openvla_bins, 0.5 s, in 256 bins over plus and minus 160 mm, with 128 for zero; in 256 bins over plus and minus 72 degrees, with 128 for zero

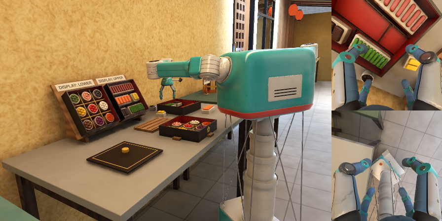R 624 -117 1593, 5 97 24, 45 20 -87, 80, tips 0 -47 123, 47 0 123, 0 46 123, -46 0 123. L 13 -93 1611, 4 97 24, 70 15 -70, 99, tips 0 55 123, 56 0 123, 0 -58 123, -57 0 124. Base. Camera 1188, -4 -97 -24

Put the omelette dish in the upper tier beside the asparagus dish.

128 128 128 128 128 128 160 128 128 128 128 128 128 128 128 128 128 128 128 85 142 87 128 149 133 150 128 124 128 119 128 128 128 137 128 137 128 128 128 128 128
